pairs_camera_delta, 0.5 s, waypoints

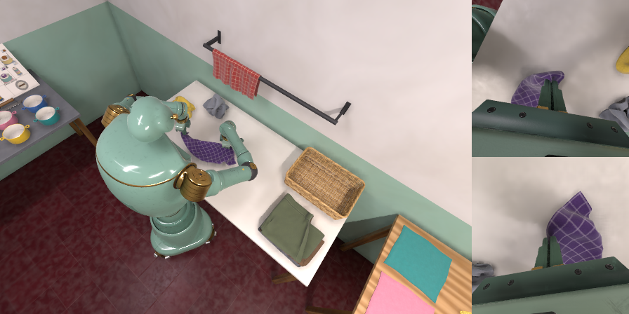R -52 -68 1450, -4 42 91, -18 89 -42, 2. L -316 -151 1419, -7 51 86, 19 -84 52, 2. Base. Camera 1288, 6 -51 -86

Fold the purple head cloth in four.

R: position x=+10 y=-35 z=-36 rotation rx=+7.7 ry=+1.5 rz=-0.3 grip=-1 | L: position x=+2 y=-8 z=-8 grip=-2 | base forward=+0 left=+0 turn_left=+0.0
